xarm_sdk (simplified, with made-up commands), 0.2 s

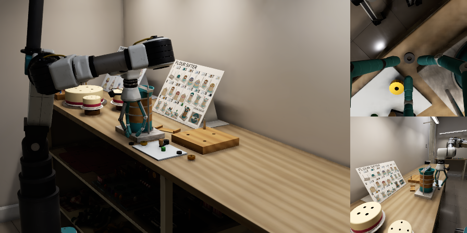R 396 33 48, 0 0 -100, 81 59 0, 32, tips 0 -23 199, 20 11 199, -19 11 199. Base. Camera 4 -1943 674, 27 93 -26, 96 -28 0
arm.set_servo_cartesian([395.6, 33.3, 48.4, -179.9, 0.2, 126.4])
arm.set_gripper_position(157)
arm.move_thumb(0.0, -22.6, 199.1)
arm.move_index(19.8, 11.4, 199.3)
arm.move_middle(-19.5, 10.9, 199.4)
base.move(0.0, 0.0, 0.0)

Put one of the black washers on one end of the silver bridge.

arm.set_servo_cartesian([395.9, 33.7, 41.5, -180.1, 0.1, 126.4])
arm.set_gripper_position(159)
arm.move_thumb(0.0, -22.8, 199.1)
arm.move_index(19.4, 11.0, 199.8)
arm.move_middle(-19.8, 11.1, 199.5)
base.move(0.1, -0.1, 0.0)
